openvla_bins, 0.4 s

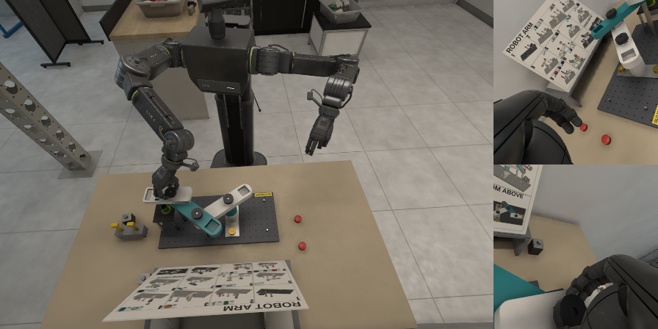R -260 95 771, 3 59 81, -75 55 -37, 30, tips 10 18 104, 20 59 105, 6 61 105, -8 36 47, -18 35 43. L 231 -66 793, 3 58 81, 45 -73 51, 50, tips 13 -8 105, 20 -71 105, 6 -71 105, -8 -34 55, -18 -32 50. Base. Camera 899, -3 -58 -81

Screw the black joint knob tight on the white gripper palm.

128 128 128 128 129 128 111 122 106 134 130 139 131 129 140 132 128 128 128 128 128 128 128 128 128 128 128 128 160 128 128 128 128 128 128 128 128 128 128 128 128 128 128 128 128 128 128
